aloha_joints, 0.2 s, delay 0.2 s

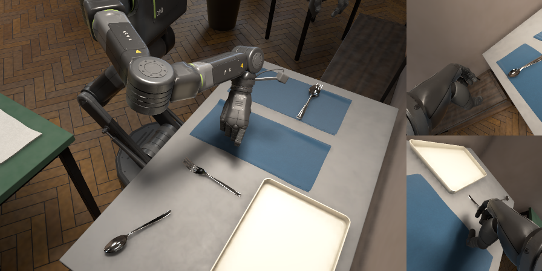R joints 88 36 -100 106 62 -109 146, 456 -221 74, 0 0 -100, 25 -97 0, 20, tips 17 22 106, 17 71 108, 6 44 74, -10 40 66, -22 39 59. L joints 60 47 -28 104 53 -97 27, 529 301 244, 0 0 -100, -100 6 0, 39, tips 15 -20 124, 21 -74 125, 4 -75 125, -12 -75 122, -27 -77 109. Torso joints 282. Base. Camera 640 -800 767, -30 58 -75, 88 48 1
[1.053, 0.820, -0.481, 1.816, 0.928, -1.701, 0.467, 0.41, 0.015, -0.020, 0.124, 0.021, -0.074, 0.125, 0.004, -0.075, 0.125, -0.012, -0.075, 0.122, -0.027, -0.077, 0.109, 1.533, 0.626, -1.754, 1.855, 1.076, -1.907, 2.540, 0.21, 0.017, 0.022, 0.106, 0.017, 0.071, 0.108, 0.006, 0.044, 0.074, -0.010, 0.040, 0.066, -0.022, 0.039, 0.059, 0.282, 0.000, 0.000, 0.000]

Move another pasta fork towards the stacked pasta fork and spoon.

[1.053, 0.820, -0.482, 1.815, 0.927, -1.701, 0.467, 0.41, 0.014, -0.020, 0.124, 0.021, -0.073, 0.125, 0.004, -0.074, 0.125, -0.012, -0.075, 0.122, -0.027, -0.076, 0.109, 1.576, 0.837, -1.862, 1.893, 1.182, -1.865, 2.719, 0.21, 0.017, 0.022, 0.106, 0.017, 0.071, 0.108, 0.006, 0.044, 0.074, -0.010, 0.040, 0.065, -0.022, 0.039, 0.060, 0.282, 0.000, 0.000, 0.000]
